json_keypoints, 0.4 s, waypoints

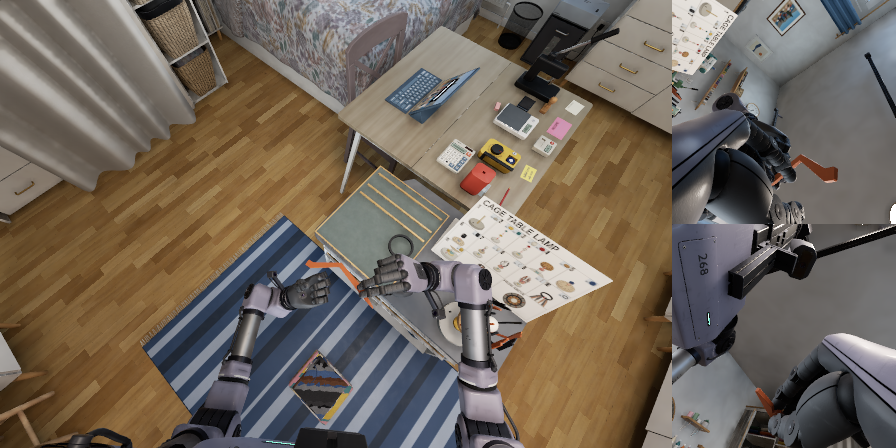R 279 -49 483, -28 95 -12, 6 14 99, 0, tips 15 39 124, 21 54 125, 5 53 125, -12 43 55, -28 40 51. L 297 63 415, -9 -16 98, -44 89 10, 9, tips 15 -29 124, 22 -63 126, 5 -43 74, -11 -40 66, -27 -38 59. Base. Head 5 69. Camera 216 5 1006, 36 3 -93, 9 -100 0
{"right": {"points": [312.5, -163.4, 497.5, 278.1, -50.5, 473.5, 279.4, -47.7, 493.2], "thumb": [14.8, 39.2, 123.7], "index": [21.0, 53.6, 125.4], "middle": [5.0, 52.7, 125.2], "ring": [-11.8, 42.9, 55.3], "little": [-27.7, 39.7, 50.7]}, "left": {"points": [307.1, 81.5, 297.0, 290.5, 75.6, 416.6, 303.0, 50.0, 413.6], "thumb": [14.8, -29.5, 124.4], "index": [21.8, -62.8, 126.0], "middle": [5.0, -43.5, 73.9], "ring": [-11.3, -39.9, 65.9], "little": [-27.1, -37.9, 59.1]}, "base": [0.0, 0.0, 0.000], "head": [0.089, 1.199]}

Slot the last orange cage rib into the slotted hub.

{"right": {"points": [336.2, -291.8, 469.4, 306.9, -184.2, 424.0, 310.3, -177.4, 442.5], "thumb": [18.7, 65.2, 111.7], "index": [20.0, 38.8, 118.3], "middle": [5.0, 39.6, 117.2], "ring": [-11.6, 42.5, 55.5], "little": [-27.4, 39.8, 50.6]}, "left": {"points": [306.9, 81.4, 296.9, 290.4, 75.7, 416.5, 302.8, 50.1, 413.5], "thumb": [14.9, -28.9, 124.4], "index": [22.1, -63.3, 126.0], "middle": [5.0, -43.6, 73.8], "ring": [-11.5, -39.9, 65.5], "little": [-27.3, -37.8, 58.7]}}
